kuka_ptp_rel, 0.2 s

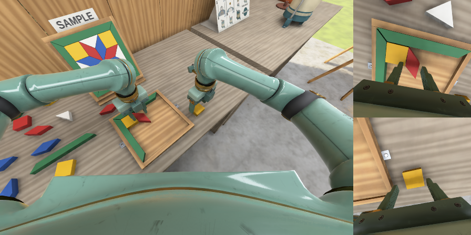R joints 66 28 -67 107 112 -129 76, 439 -103 51, 0 1 -100, 65 -76 -1, 72. L joints 77 41 -83 120 110 -112 154, 397 152 53, 0 0 -100, 64 -77 0, 46. Torso joints 317. Base. Camera 140 -1 485, 48 -1 -88, -2 -100 0

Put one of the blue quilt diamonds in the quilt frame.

R: PTP_REL {A1 0.05, A2 0.11, A3 -0.02, A4 0.05, A5 0.06, A6 -0.01, A7 -0.03}
L: PTP_REL {A1 0.50, A2 4.07, A3 0.87, A4 3.16, A5 1.52, A6 -0.31, A7 -3.32}
L: GRIP(56.2)
